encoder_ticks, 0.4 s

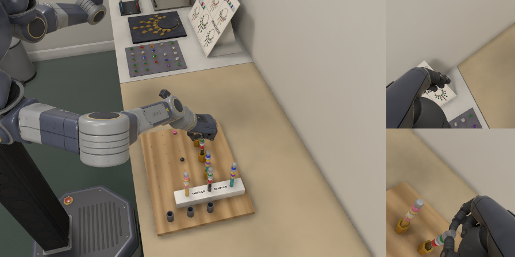R joints 35 101 -122 91 60 -32 69, 572 -136 148, 2 5 -100, 98 22 3, 2, tips 18 34 106, 18 58 108, 7 45 63, -10 43 56, -22 41 51. L joints 47 77 -28 93 52 -115 13, 505 339 417, 0 0 -100, -100 0 0, 96, tips 15 12 123, 21 -106 124, 4 -106 125, -13 -107 122, -28 -104 102. Torso joints 627. Base. Camera 390 -814 974, 14 65 -74, 97 -23 -1
2448,3192,659,3087,2725,1689,2838,2,18,34,106,18,58,108,7,45,63,-10,43,56,-22,41,51,2588,2918,1730,3108,2637,737,2196,96,15,12,123,21,-106,124,4,-106,125,-13,-107,122,-28,-104,102,627,0,0,2048

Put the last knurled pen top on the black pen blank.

2339,3138,718,3071,2655,1309,3252,0,18,37,104,19,53,106,7,45,64,-10,43,56,-21,41,52,2588,2918,1730,3107,2637,738,2196,96,15,12,123,21,-106,124,4,-106,125,-13,-107,122,-28,-104,102,627,0,0,2048
